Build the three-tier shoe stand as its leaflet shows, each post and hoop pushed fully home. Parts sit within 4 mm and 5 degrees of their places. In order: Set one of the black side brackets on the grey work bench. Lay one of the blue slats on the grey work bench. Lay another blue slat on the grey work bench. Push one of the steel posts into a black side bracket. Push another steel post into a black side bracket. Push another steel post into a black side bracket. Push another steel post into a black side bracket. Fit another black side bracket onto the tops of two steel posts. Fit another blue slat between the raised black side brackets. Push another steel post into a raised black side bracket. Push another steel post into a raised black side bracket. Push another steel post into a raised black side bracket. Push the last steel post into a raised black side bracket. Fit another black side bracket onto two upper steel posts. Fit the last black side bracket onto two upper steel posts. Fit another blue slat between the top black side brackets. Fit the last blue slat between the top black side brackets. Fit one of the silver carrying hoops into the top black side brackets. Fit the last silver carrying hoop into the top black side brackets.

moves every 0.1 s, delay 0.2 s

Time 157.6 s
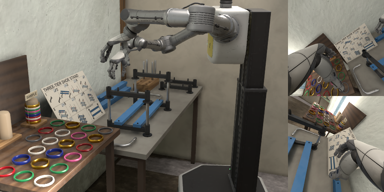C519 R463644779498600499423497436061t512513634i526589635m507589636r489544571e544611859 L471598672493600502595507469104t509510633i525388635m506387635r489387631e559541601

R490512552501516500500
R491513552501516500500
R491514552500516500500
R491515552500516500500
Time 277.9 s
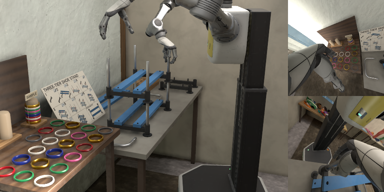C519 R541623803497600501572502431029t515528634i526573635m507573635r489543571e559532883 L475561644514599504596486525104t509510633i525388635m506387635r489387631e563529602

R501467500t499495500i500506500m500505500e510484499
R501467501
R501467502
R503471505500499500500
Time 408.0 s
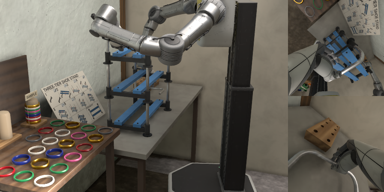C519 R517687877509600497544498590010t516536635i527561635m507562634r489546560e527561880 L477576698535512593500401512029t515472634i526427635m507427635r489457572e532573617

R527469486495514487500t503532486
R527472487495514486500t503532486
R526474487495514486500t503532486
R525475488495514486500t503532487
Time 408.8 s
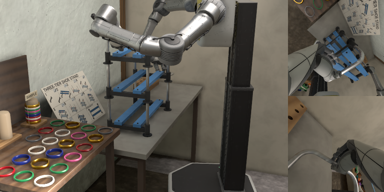C519 R540663865539588474573486567010t516536635i527561635m507562634r488546560e536551889 L477576698535512593500401512029t515472634i526427635m507427635r489457572e532573617

R522479490495514487500t503532487
R521479490495514487500t503532486
R520478489495514486500t503532486
R519478489495514486500t503532487
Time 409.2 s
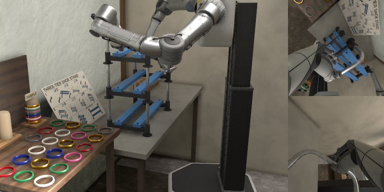C519 R550653859550576458582473550010t516536635i527561635m507562634r488546560e541550892 L477576698535512593500401512029t515472634i526427635m507427635r489457572e532573617

R517478490495514487500t503532487
R516478490495514487500t502532487
R515477489495514487500t502532487
R513476489495513487500t502532486e508498504
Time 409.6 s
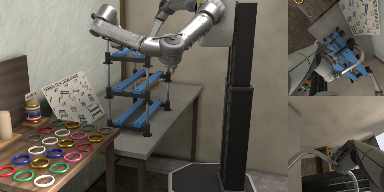C519 R556644855553565445585461537010t516536635i527561635m507562634r488546560e546550895 L477576698535512593500401512029t515472634i526427635m507427635r489457572e532573617

R511475489495513487500t502532486
R510475488495514487500t502532486
R509475488495514487500t502532486
R506475489495514487500t502532486
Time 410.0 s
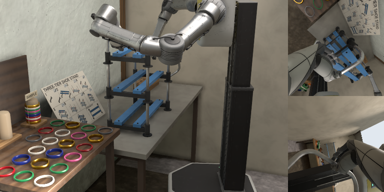C519 R561633849552550431582447523010t516536635i527561635m507562634r488546560e551548898 L477576698535512593500401512029t515472634i526427635m507427635r489457572e532573617

R504480491496511490500t502532486
R502490496t502532487i496483493
R501497499t502532486
Rt502532486 L501500499
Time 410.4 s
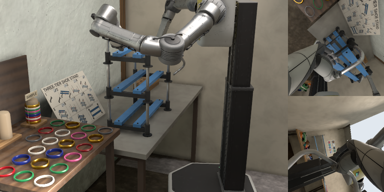C519 R562625846547540421577437514010t516536635i527561635m507562634r488546560e555547900 L477576698535512593500401512029t515472634i526427635m507427635r489457572e532573617

Rt502532486
Rt502532486
Rt502532487i495483492
R502500499t502532487
Rt502532486
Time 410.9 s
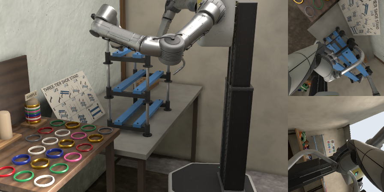C519 R562625846547540421577437514010t516536635i527561635m507562634r488546560e555547899 L477576698535512593500401512029t515472634i526427635m507427635r489457572e532573617

R502499499t502532487
Rt502532487
Rt502532487
R501497499499501499500t502532487
R501488495498506495500t502532487
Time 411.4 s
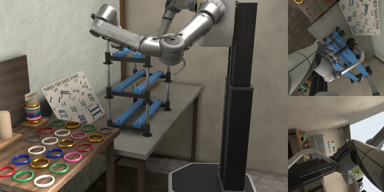C519 R562625845547540421577437514010t516536635i526561635m507562634r488546560e556547900 L477576698535512593500401512029t515472634i526427635m507427635r489457572e532573617

R501479491497511490500t502532487
R500474489496513488500t502532487
R498473488495514487500t502532487
R496472488495514487500t502532487e508493503
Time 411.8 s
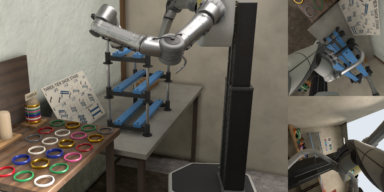C519 R562618842541532414570429507010t516536635i526561635m507561634r488546560e559546901 L477576698535512593500401512029t515472634i526427635m507427635r489457572e532573617

R494472488495514487500t502532487
R492472488495514487500t502532487
R491473489495514487500t501532487
R489473489495515487500t501532487m499489495
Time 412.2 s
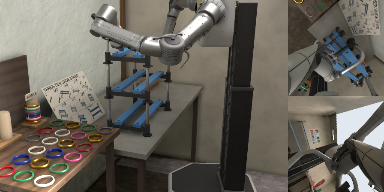C519 R559607837529521407557418500010t516536635i526561635m507561634r488546560e564542903 L477576698535512593500401512029t515472634i526427635m507427635r489457572e532574617

R488472489496515487500t501532487
R486471489496514487500t501532487e518492504
R484471488495514488500t501532487e516492503
R482471488495515488500t501532487e513488502
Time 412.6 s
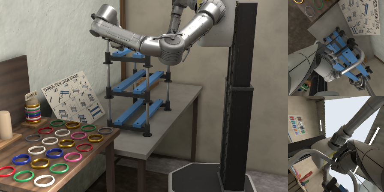C519 R553595832512511401540408495010t516536635i526561635m506562634r488546560e570538904 L477576698535512593500401512029t515472634i526427635m507427635r489457572e532573617

R480470488495515487500t501532487
R479468487495514487500t501532487
R477467486496514487500t501532487
R474465485496515488500t501532487
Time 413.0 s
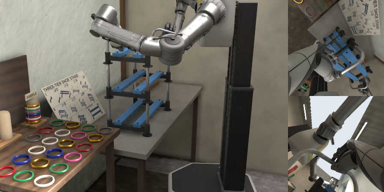C519 R542581826491503400518402495010t516536635i526561635m506562634r488546560e576533905 L477576698535512593500401512029t515472634i526427635m507427635r489457572e532574617

R471463483496514488500t501532487
R469463482496512490500t501532487
R467466482497509493500t500532487
R468477483499505496500t500532487
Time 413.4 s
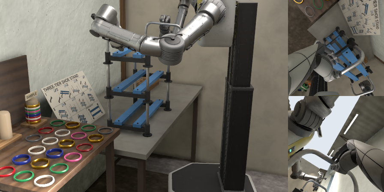C519 R530568821475502403502400498010t516536635i526561635m506562634r488546560e581526905 L477576698535512593500401512029t515472634i526427635m507427635r489457572e532574617

R472490485t500532487
R482502490t500532487e480506499
R492510495t500532487e483507499
R499509498t500532487
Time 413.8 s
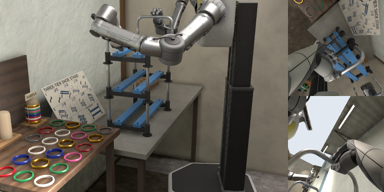C519 R517560814470502405496400500010t516536635i526561635m506562634r488546560e575527904 L477576698535512593500401512029t515472634i526427635m507427635r489457572e532574617

R501505499500501500500t500532487
Rt500532487
Rt500532487
Rt500532487
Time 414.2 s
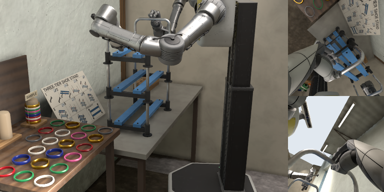C519 R516564813469501405496400500010t516535635i526561635m506562634r488546560e573528904 L477576698535512593500401512029t515472634i526427635m507427635r489457572e532573617

Rt500532487
Rt500532487
Rt499532487
R501502500t499532487
R501506500500501501500t499532487
R501508499t499532487
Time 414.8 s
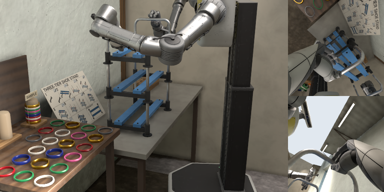C519 R516564813469501405496400500010t516535635i526561635m506562634r488546560e573529904 L477576698535512593500401512029t515472634i526427635m507427635r489457572e532573617

R501507499500500501500t499532487
R501505499500500501500t499532487
R501503499t499532487
R501501500t499532487
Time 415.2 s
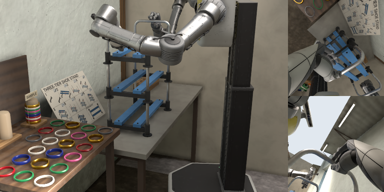C519 R516567813468501405497400500010t516535635i526561635m506562634r488546560e571531904 L477576698535512593500401512029t515472634i526427635m507427635r489457572e532573617

Rt499532487
Rt499532487
Rt499532487
Rt498532487
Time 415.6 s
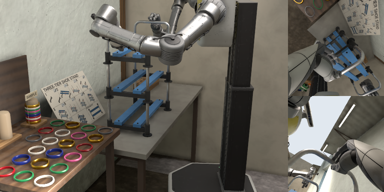C519 R515568813468501405498400500010t516535635i526561635m506562634r488546560e570531904 L477576698535512593500401512029t515472634i526427635m507427635r489457572e532573617

Rt498532487
R502499499499500501500t498532487
Rt498532487
R501500499t498532487
Rt498532487
Rt498532487
Rt498532487
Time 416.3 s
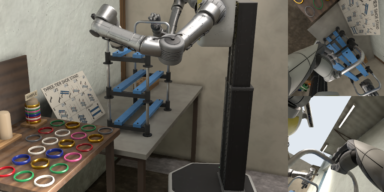C519 R515568813468500405499400501010t516535635i526561635m506562634r488546560e570532904 L477576698535512593500401512029t515472634i526427635m507427635r489457572e532573617

Rt498532487
R501501500t498532487
R501502500500501499500t498532487
R501502500t498532487
R502502500500500500500t497532487
R502503499t497532487
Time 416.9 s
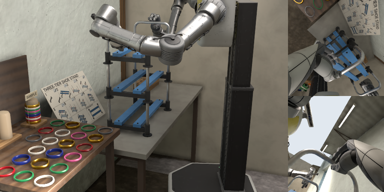C519 R515569813467500406498400501010t516535635i526561635m506562634r488546560e570532904 L477576698535512593500401512029t515472634i526427635m507427635r489457572e532573617

R501502499t497532487
Rt497532487
Rt497532487
Rt497532487
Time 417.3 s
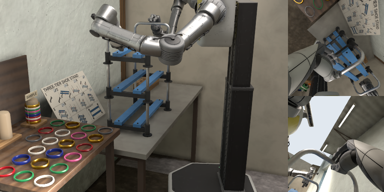C519 R515570813467500405498400501010t516535635i526561635m506562634r488546560e569533904 L477576698535512593500401512029t515472634i526427635m507427635r489457572e532573617

Rt497531487
R502501500t497531487
R502505500t497532487
R501508500t497532487
R501509500t497532487
R501509500t496531487
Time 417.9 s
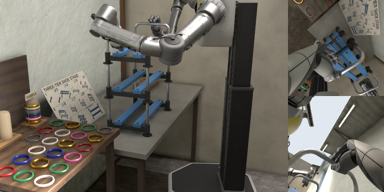C519 R516572813467500405498400501010t516535635i526561635m506562634r488546560e568535903 L477576698535512593500401512029t515472634i526427635m507427635r489457572e532574617

R501509499t496531487
R501506499t496532487
Rt496532487
R501501500t496531487
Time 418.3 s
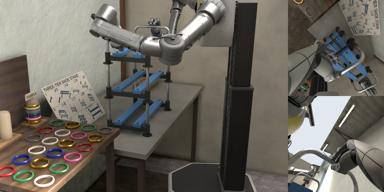C519 R515576813468500405498400501010t516536635i526561635m506562635r488546560e566537903 L477576698535512593500401512029t515472634i526427635m507427635r489457572e532573617

Rt496531487m500488494
Rt496531487
Rt497516495i498491497m499494497
Rt500499500i500499500m499500500
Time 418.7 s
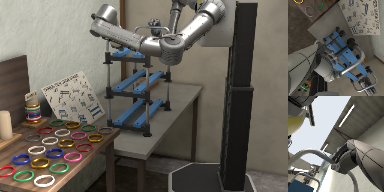C519 R516576813468500405498400501010t516536635i526561635m508562635r488546560e566537903 L477576698535512593500401512029t515472634i526427635m507427635r489457572e532574617

Ri500501500m499500500
Rt500499500m499500500
Rt500499500m500500499
Ri500500499m500500499
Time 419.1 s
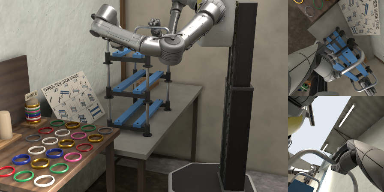C519 R515576813467500405498400501015t516534635i526564636m507565635r488546560e566537903 L477576698535512593500401512029t515472634i526427635m507427635r489457572e532574617

Rt499496499i500504499m500504499r500500501
Rt499494500i500509500m500509500r500498505
Rt499494500i499510500m500511500r501497507
Rt500497500i499505500m500505501r501498507
Rr500499506
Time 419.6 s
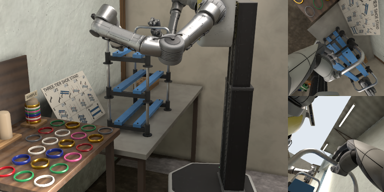C519 R515576813467500405498400501028t515529635i526572635m507573635r489544565e566537903 L477576698535512593500401512029t515472634i526427635m507427635r489457572e532574617

Ri500499500r500500504
Rm500499500
hold
hold
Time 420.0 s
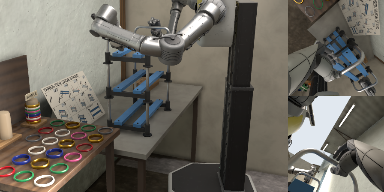C519 R515576813467500405498400501030t515528634i525573635m507574635r489543571e566537903 L477576698535512593500401512029t515472634i526427635m507427635r489457572e532573617

R505499509 L499501488
R508499519 L497503475
R511499524e511490502 L496504467e508488490
R512500526 L496504466e508484489
R516503528 L496504471
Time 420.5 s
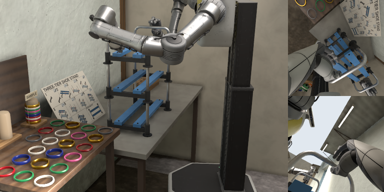C519 R518576820467500406498400500030t515528634i525573635m507573635r489543571e570535904 L475577690535511593500401512029t515472634i526427635m507427635r489457572e535571614

R521507529 L497503479
R522508528 L499501489
R519507524 L501500497
R515506518
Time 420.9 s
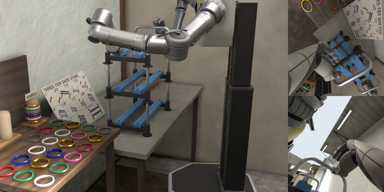C519 R526579833467500406498400500030t515528634i525573635m507573635r489543571e577532905 L474578680535511593500401512029t515472634i526427635m507427635r489457572e537568612

R511504513
R506502507
hold
hold
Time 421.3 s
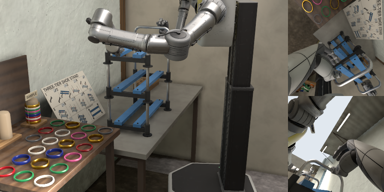C519 R530581838467500406498400501030t515528634i525573635m507573635r489543571e579532905 L474579680535512593500401512029t515472634i526427635m507427635r489457572e537568612

hold
hold
hold
hold
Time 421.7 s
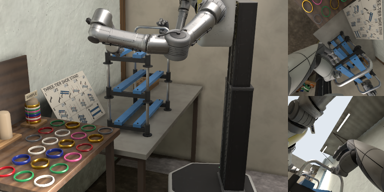C519 R530581838467500405498400501030t515528634i525573635m507573635r489543571e579532905 L474579680535512593500401512029t515472634i526427635m507427635r489457572e537568612

hold
hold
hold
hold
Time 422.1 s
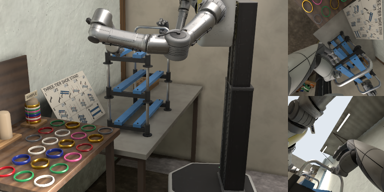C519 R530581838467500405498400501030t515528634i525573635m507573635r489543571e579532905 L474579680535512593500401512029t515472634i526427635m507427635r489457572e537568612

done
